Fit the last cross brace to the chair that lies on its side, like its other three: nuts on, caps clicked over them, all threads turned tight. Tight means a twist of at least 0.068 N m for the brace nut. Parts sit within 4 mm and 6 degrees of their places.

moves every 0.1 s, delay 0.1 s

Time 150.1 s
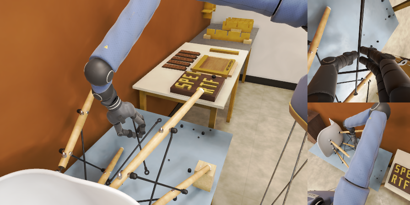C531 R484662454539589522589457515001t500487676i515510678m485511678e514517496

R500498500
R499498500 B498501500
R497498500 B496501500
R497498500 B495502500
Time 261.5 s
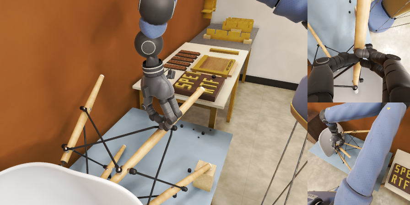C531 R510617409515599500568490427000t500489658i515502656m485514662e525496508

R501500498500508500500
R501500498500508500500
R501500498500507500500e501502503
R501500498500505500500
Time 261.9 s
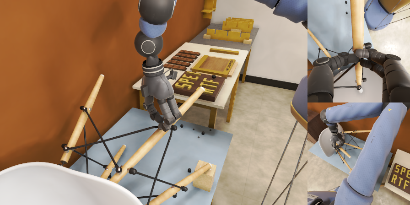C531 R510617409515599498560489421000t500489658i515502656m485514662e526497510

hold
hold
R501499499500500500500
hold
Rt500512493i500496498m500482489
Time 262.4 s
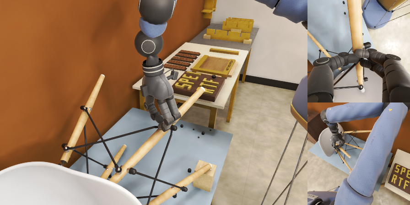C531 R510617409515599497558489419000t500489659i515502656m485514662e526497510

hold
hold
R501499499
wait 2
Ri500497498
Rt500506497i500498499m500491495
R501500498t500499500i500501500m500500501
Rt500498500i500502500m500502500
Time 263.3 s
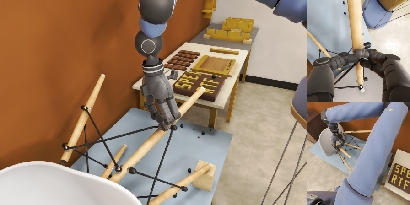C531 R510617409515599497558489419000t500489659i515502656m485514662e526496510

Rt500497500i500503500m500504500
Rt500496500i500504500m500506500
R501499499i500504500m500505500
Ri500507502m500501500
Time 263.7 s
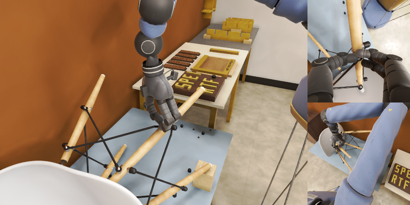C531 R510618409515599497558489419006t500484659i515506656m485519662e526497510

Ri500506502m500498499
Ri500505502m500497499
Ri500504502m500497499
hold
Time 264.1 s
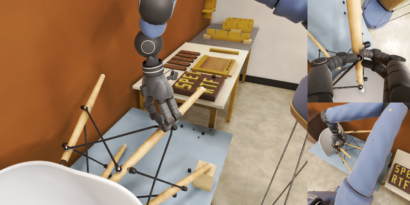C531 R510618409515599497558489419008t500484659i515513659m485516661e526497510

Ri500502501
Rm500499499
R501498499i500501501
R501496499
R501492499
R502490499t500499500i500501500
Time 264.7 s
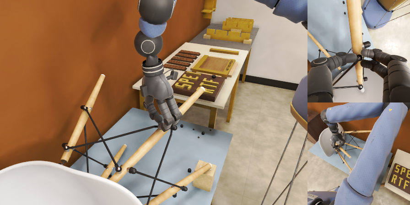C531 R509617409515599497558489419008t500484659i515514660m485515660e526496510

R501486499t500491500i500510500m500509500
R500481500500500501500t500483500i500518500m500517500
R496475503499499507500t500483501i500517500m500517500
R492471508498497514500e519482521
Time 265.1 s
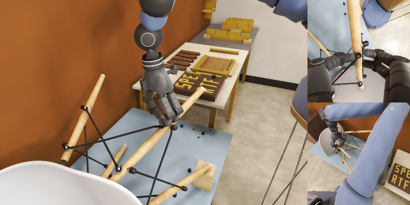C531 R509611409514599497558490419032t500472659i515526660m485526660e529492512

R488473512497495521500e524482528
R485478515496494526500e526488534
R481484518497493529500t500500499
R478488520499493529500
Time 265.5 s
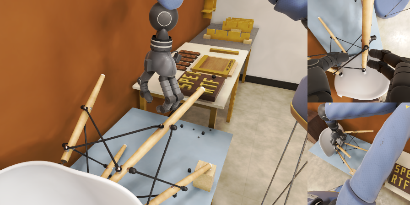C531 R502601415482598492564506424047t500464660i515533660m485534660e539486524

R471491525503490524500
R461493532508486517500e516509528
R454496538512483511500e515512527
R452499540513482506500e514513525
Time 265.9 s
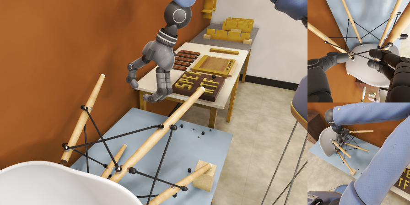C531 R487597427455589492572531437046t500465659i515534660m485534660e546489535

R452503542514482504500e511514521
R452505542514482503500e508514517
R452509542515483502500e503513510
R453513541517485501500e496510501
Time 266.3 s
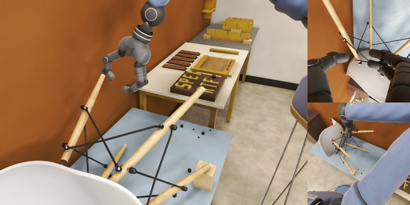C531 R467599445453588498583544465046t500465659i515534660m485534660e549493541

R456519538520488498500e483504483
R460525534523492494500e469499462
R468529526522496493500
R478531518517499494500
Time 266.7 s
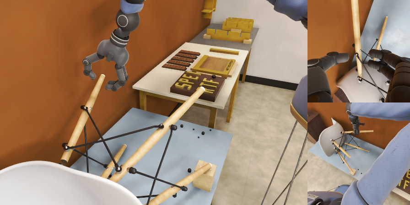C531 R448608462457589516589544492046t500465659i515534660m485534660e539493530

R489528510509501497500
R496523506504501499500
R500515502
hold
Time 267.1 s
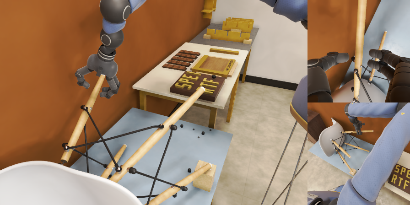C531 R444620467462589526591541497046t500465659i515534660m485534660e534498524

hold
hold
R501500499
R498505501
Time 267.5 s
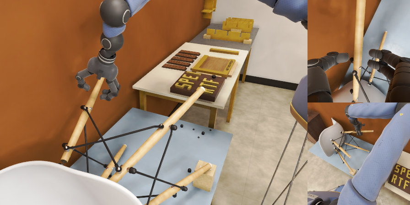C531 R443620466461588526591541497046t500465659i515534660m485534660e533498523

R495511503e496508498
R493516504
R492517505501499501500
R492516504e495522505
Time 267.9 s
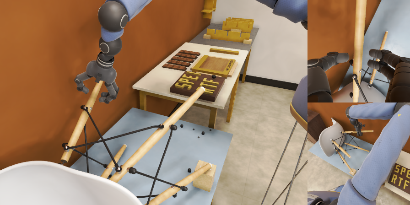C531 R441626468462588526591541497046t500465659i515534660m485534660e531501523

R494514503e496528509
R497508503e498521508
hold
hold
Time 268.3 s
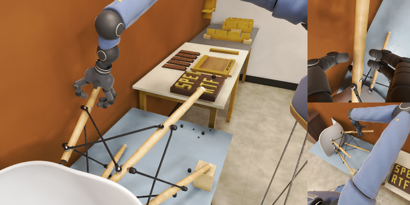C531 R438631470461588526591541498046t500465659i515534660m485534660e530508525

Rt500503500i500496500m500496500
Rt500504500i500495500m500495500
Ri500495500m500495500
Rt500506500i500495500m500495500
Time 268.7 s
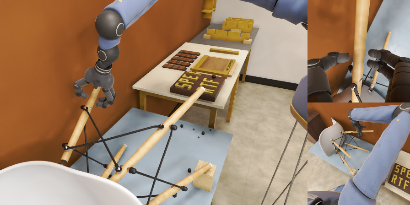C531 R438631470461588526591541498040t500468659i515530660m485530660e530508525

Ri500495500m500495500
Ri500495500m500495500
Rt500503500i500495500m500495500
Rt500503500i500495500m500495500
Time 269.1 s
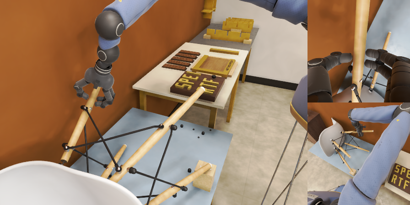C531 R438631470461588526591541498029t500473659i515524660m485524660e530508525

Rt500503500i500495500m500495500
Rt500504500i500500499m500501500
Rt500499500i500499500m500499500
Rt500504497i500495498m500495498
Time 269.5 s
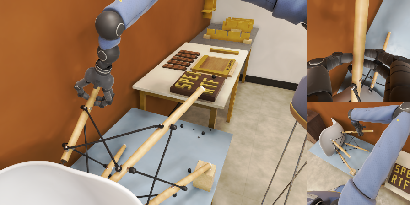C531 R438631470461588526591541498024t500476659i515522660m485522660e530508525

Rt500509494i500490496m500490495
Rt500514492i500487494m500487494
Rt500513493
Rt500514494i500488495m500488495
hold
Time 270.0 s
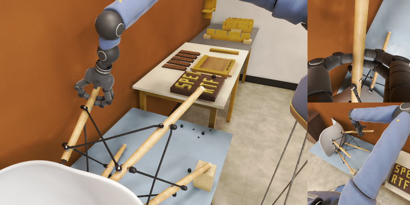C531 R438631470461588526591541498020t500477658i515519660m485519660e530508525

Rt500514493
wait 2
R501498496
R501498495
R500498493500499500500
R500498492
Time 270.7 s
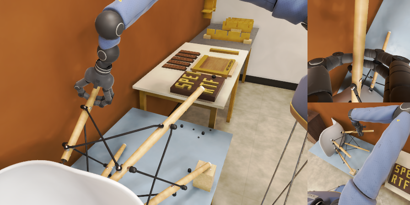C531 R438631470461588526591541498020t500477658i515519660m485519660e530508525

R500499492
R499498493
R499498493
R499498493
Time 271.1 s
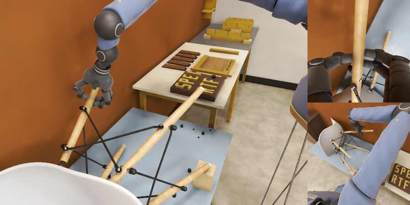C531 R437631468461588526591541498020t500477658i515519660m485520660e529508523

R500498493500499500500
R499498493
R499497493
R499497492
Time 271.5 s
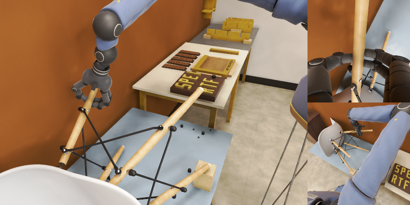C531 R436631466461588525591541499020t500477658i515519660m485520660e529508522

R499497492
R499498492500499501500
R499498493
R500498493
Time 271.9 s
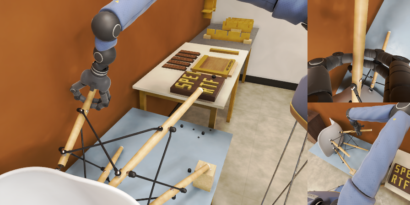C531 R436631464460588525591541500020t500477658i515519660m485520660e528509521

R500498493
R500498494501499500500
R500497494
R500497495
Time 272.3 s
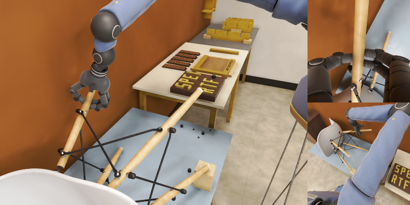C531 R435631463460588525591541501020t500477658i515519660m485519660e527509520

R500498495
hold
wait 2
R501498495
R500498494
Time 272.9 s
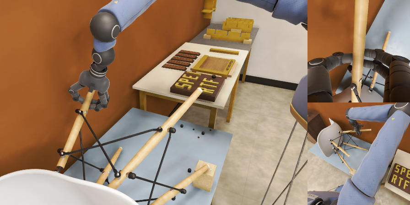C531 R435631463460588525591541501020t500477658i515519660m485519660e527509519

R499498493
R499499493500499500500
R499498494
R499497495
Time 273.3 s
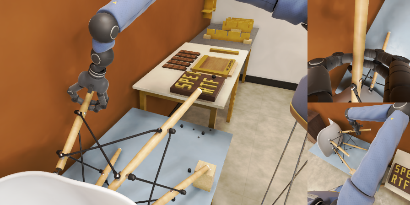C531 R434631461460588525591541502020t500477658i515519660m485519660e526509518

R499497494
R498498493500499501500
R498498492
R498498492
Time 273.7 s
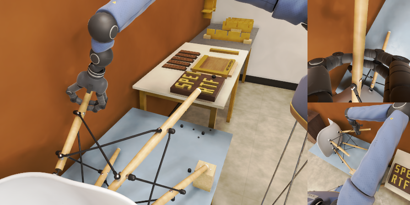C531 R433631460459588524591541502020t500477658i515519660m485520660e526509518

R498498491500499500500
R498498492
R499498492
R499498492501499500500
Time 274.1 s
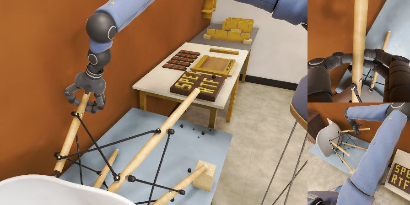C531 R431631458459588523591541503020t500477658i515519660m485520660e525509516

R499498493
R499498493
R499498494t500513494i500488494m500487494
R499498494500499501500
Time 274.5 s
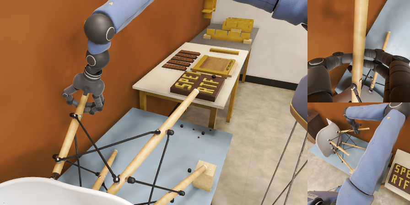C531 R430631456459588524591541504020t500477658i515519660m485520660e524509514

R500498495
R501498495
hold
hold
hold
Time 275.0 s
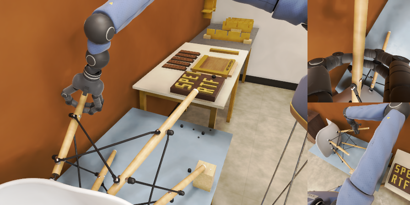C531 R430631455458588523591542505020t500477658i515519660m485519660e524509514

R501498499
hold
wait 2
R501498499
hold
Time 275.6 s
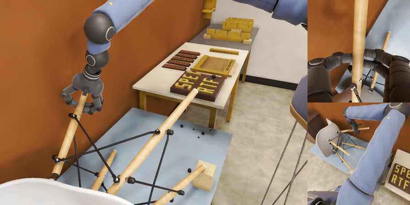C531 R430631456458588523591542505020t500477658i515519660m485519660e524509515

hold
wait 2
R502498496t500507497i500494497m500493497
R502498495t500500501i500499500m500499500
Rt500499500i500501500m500501500
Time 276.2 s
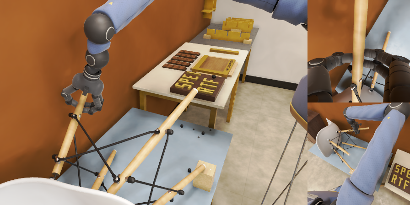C531 R430631456458588523591542505020t500476658i515519660m485520660e524509515

Rt500498500i500503500m500503500
R501499497t500497499i500504500m500504500
Rt500492501i500509500m500509500
Rt500490501i500512500m500511500
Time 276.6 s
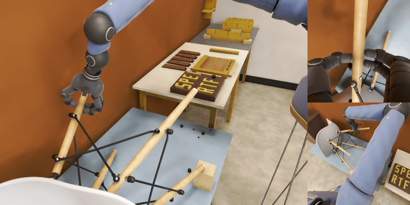C531 R430631454458588523591542505028t500473659i515523660m485523660e524509514

Rt500493500
hold
R502496498t500500499
R503493496
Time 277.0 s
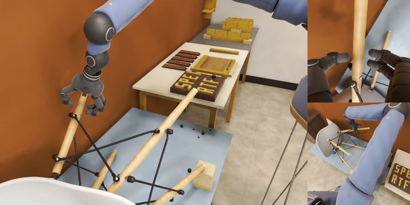C531 R430631455458588523591542505046t500464659i515533660m485533661e524509514

R505489495
R508485494
R510481494
R511478494
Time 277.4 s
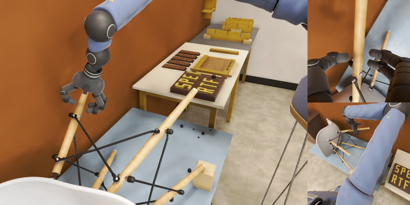C531 R432627453458588523591542505046t500465659i515534660m485533661e525506514

R510478495t500506500i500492500m500492500
R508479498t500510500i500488500m500488500
R512481504499500500500t500512500i500488500m500487500
R524485512498500501500t500510500i500494499m500494499e516493524
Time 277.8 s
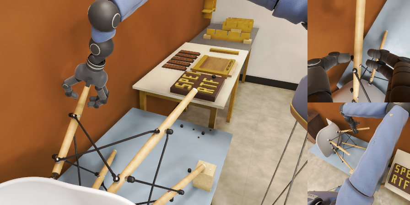C531 R436618452458588523591542505030t500472659i515525661m485525661e528502517

R538494518496501504500i500494499m500495499e525498540
R547505523493501506500t500497499i500497499m500497499e533510555
R552515526490501508500t500499500i500497500m500498500e540521564
R552521526489502508500t500501499i500498500m500498500
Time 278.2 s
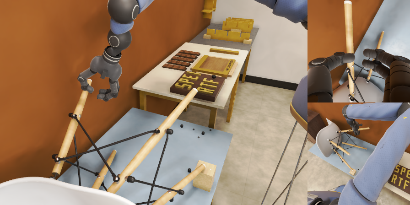C531 R451618460452586517588548501019t500477658i515519660m485519660e541504538

R552524525490503508500t500501500i500500501m500500501
R551527524492504506500t500502499i500499499m500498499
R551528524493505504500t500506498i500495498m500495498e542531545
R551529525495506501500t500500501i500499500m500499500e537526536
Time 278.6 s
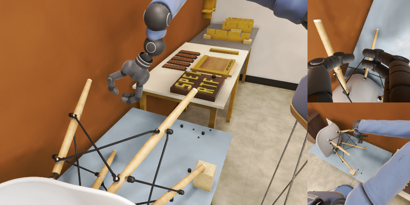C531 R472629471444582508582557490016t500479658i515518659m485517660e558516559

R551529525498507499500t500500501i500501501m500502501e530524528
R549529524499508499500e526522523
R549530524499508498500e527522522
R549531525499508497500e528521521
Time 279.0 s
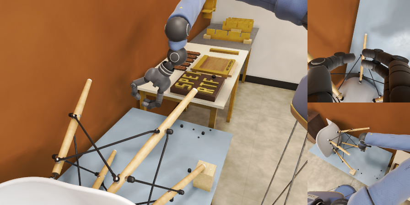C531 R493641482444582511580556479015t500480658i515517660m485518660e570525569

R548531525498508496500e529521521
R547531524498509494500
R548531524498509492500
R546531524498508492500
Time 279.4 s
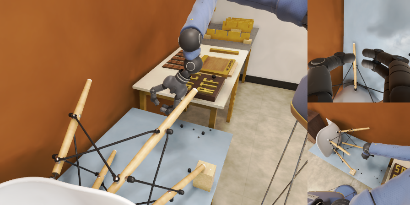C531 R513655493452586515580550468015t500480658i515517660m485518660e581533576

R547533524498508493500e536519519
R547534524499508495500e535518517
R546534524499508495500
R545534524497507491500
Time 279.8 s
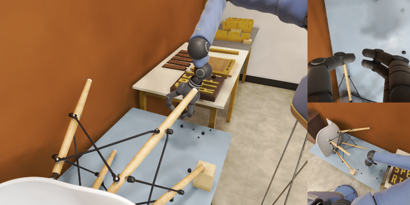C531 R533670503461590517580542457015t500480658i515517660m485518660e595541583

R543535524494507486500
R542536524492506483500
R540538523490505482500
R538539522490503483500e530506508
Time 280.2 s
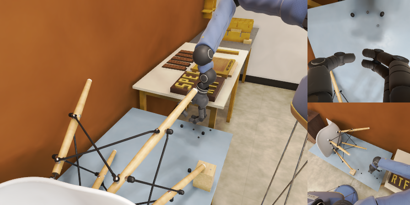C531 R552686514482598512582522447015t500480658i515518660m485518660e611546588

R532539519491502486500
R525536514494501491500
R518530510496500495500
R510522505
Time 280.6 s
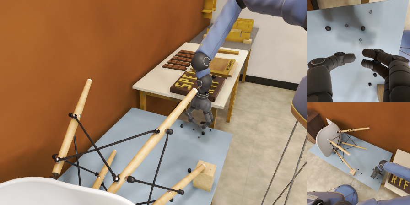C531 R564703521499600501582501443015t500480658i515518660m485518660e615548589

R505516502
R502508500e499505499
hold
hold
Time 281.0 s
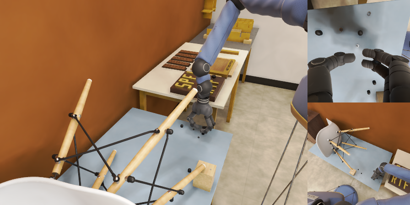C531 R566709522500600500582500443015t500480658i515518660m485518660e614550589

hold
hold
R500506500500508500500
R499515501500516500500e492508497
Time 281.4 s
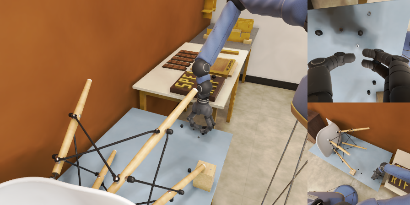C531 R566710522500600500580500440015t500480658i515518660m485518660e613550589

R498521502500523500500
R498522502500526500500
R498522501500521500500
R500520501500512500500e490511496
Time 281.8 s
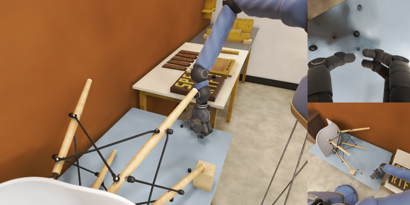C531 R565720523500600500557500418015t500480658i515518660m485518660e607554587

R501512500e499510499
Re502505500
hold
hold
